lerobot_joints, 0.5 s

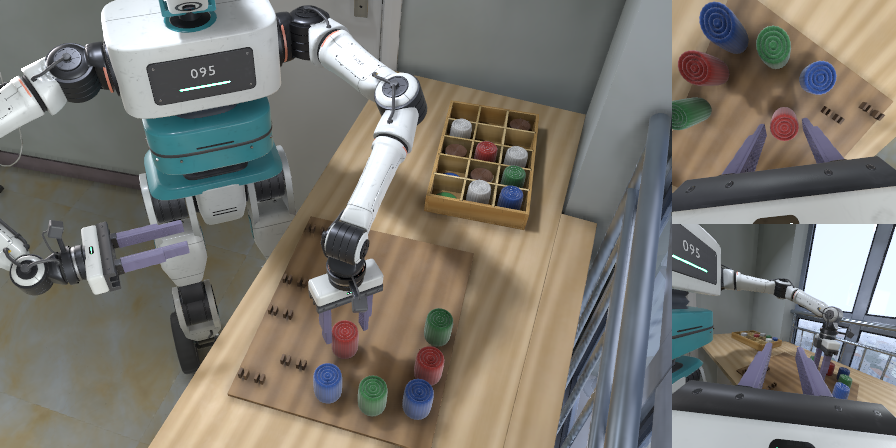R joints 66 69 -90 103 -1 58 -114, 398 -114 1040, -3 100 0, 100 3 0, 44. L joints 93 21 -113 66 -78 72 48, 568 154 859, -1 0 -100, 10 -100 0, 67. Torso joints 376. Base. Camera 1249 -84 1935, -65 21 -73, 31 95 0
{"right_j1.pos": 65.9, "right_j2.pos": 68.8, "right_j3.pos": -90.1, "right_j4.pos": 102.7, "right_j5.pos": -1.0, "right_j6.pos": 57.9, "right_j7.pos": -113.6, "right_grip.pos": 35, "left_j1.pos": 93.1, "left_j2.pos": 20.6, "left_j3.pos": -112.8, "left_j4.pos": 66.0, "left_j5.pos": -78.0, "left_j6.pos": 71.8, "left_j7.pos": 48.4, "left_grip.pos": 52, "t1.pos": 376.5, "forward.pos": 0.0, "left.pos": 0.0, "turn_left.pos": 0.0}

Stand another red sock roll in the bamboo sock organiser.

{"right_j1.pos": 66.0, "right_j2.pos": 68.8, "right_j3.pos": -90.1, "right_j4.pos": 102.7, "right_j5.pos": -1.0, "right_j6.pos": 57.9, "right_j7.pos": -113.6, "right_grip.pos": 35, "left_j1.pos": 92.7, "left_j2.pos": 20.8, "left_j3.pos": -113.0, "left_j4.pos": 66.5, "left_j5.pos": -78.7, "left_j6.pos": 70.8, "left_j7.pos": 48.3, "left_grip.pos": 39, "t1.pos": 376.5, "forward.pos": 0.0, "left.pos": 0.0, "turn_left.pos": 0.0}
